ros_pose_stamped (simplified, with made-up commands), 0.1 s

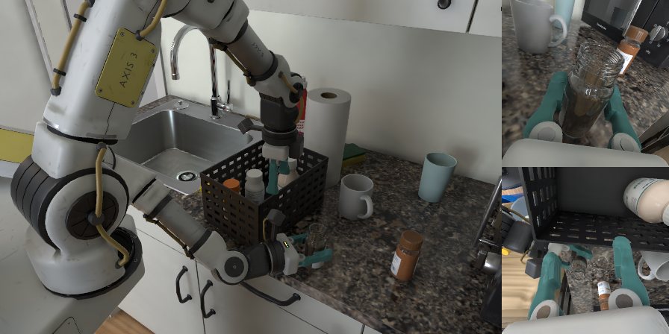R 424 -318 170, -1 -1 -100, 100 2 -1, 62. L 387 -422 50, 70 -71 -8, -71 -70 0, 40. Camera -176 -520 600, 77 34 -54, 40 -92 -1
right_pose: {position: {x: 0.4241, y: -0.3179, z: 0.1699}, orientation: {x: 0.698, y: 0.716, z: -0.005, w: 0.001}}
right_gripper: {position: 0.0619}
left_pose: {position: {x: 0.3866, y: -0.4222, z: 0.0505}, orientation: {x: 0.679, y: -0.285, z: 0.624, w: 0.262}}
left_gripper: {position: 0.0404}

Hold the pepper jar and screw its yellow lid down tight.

right_pose: {position: {x: 0.4480, y: -0.2619, z: 0.1696}, orientation: {x: 0.686, y: 0.728, z: 0.000, w: 0.000}}
left_pose: {position: {x: 0.3863, y: -0.4224, z: 0.0504}, orientation: {x: 0.678, y: -0.286, z: 0.624, w: 0.262}}
left_gripper: {position: 0.0009}
